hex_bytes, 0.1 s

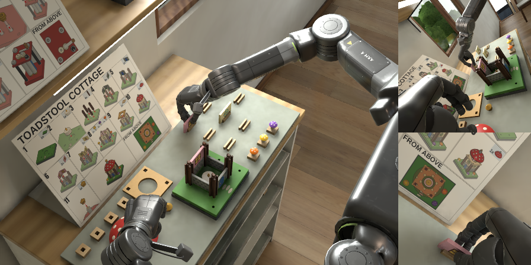R -32 1107 1008, 0 100 0, -84 0 54, 4, tips 15 36 125, 24 54 126, 7 55 126, -10 40 66, -21 39 60. L -97 972 573, 4 95 31, -12 31 -94, 21, tips 15 -29 125, 24 -65 126, 7 -65 125, -10 -40 66, -22 -39 60. Base. Camera 2014, 0 76 65, 100 0 0

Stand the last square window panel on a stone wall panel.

800800800800800800FFF8058377EC7F780E7F27F580E7F38018027ED7FE8017EC800800800800800800C76800800800800800800800800800800800800800800800800800800
